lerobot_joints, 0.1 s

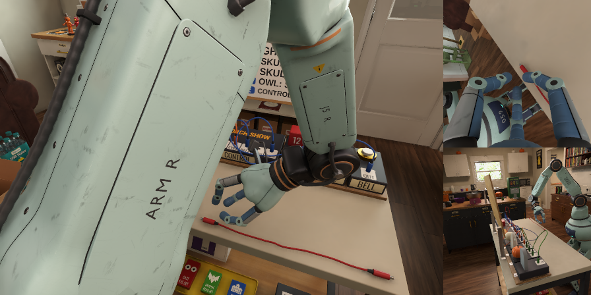R joints 26 19 122 46 66 20, 322 1 74, -6 70 -71, 15 -70 -70, 22, tips 0 -19 146, 17 10 147, -17 10 147. Torso joints 200. Base. Camera -41 -135 491, 77 30 -56, 36 -93 0
{"j1.pos": 25.8, "j2.pos": 19.1, "j3.pos": 122.2, "j4.pos": 46.2, "j5.pos": 66.4, "j6.pos": 19.9, "grip.pos": 16, "thumb_x.pos": 0.0, "thumb_y.pos": -19.1, "thumb_z.pos": 146.3, "index_x.pos": 16.7, "index_y.pos": 9.8, "index_z.pos": 146.6, "middle_x.pos": -16.5, "middle_y.pos": 9.5, "middle_z.pos": 146.8, "t1.pos": 200.1, "forward.pos": 0.0, "left.pos": 0.0, "turn_left.pos": 0.0}

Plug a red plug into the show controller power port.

{"j1.pos": 27.7, "j2.pos": 22.7, "j3.pos": 123.6, "j4.pos": 50.6, "j5.pos": 65.8, "j6.pos": 21.5, "grip.pos": 16, "thumb_x.pos": 0.0, "thumb_y.pos": -19.0, "thumb_z.pos": 146.2, "index_x.pos": 16.9, "index_y.pos": 10.1, "index_z.pos": 146.9, "middle_x.pos": -16.5, "middle_y.pos": 9.8, "middle_z.pos": 146.7, "t1.pos": 200.1, "forward.pos": 0.0, "left.pos": 0.1, "turn_left.pos": 0.0}
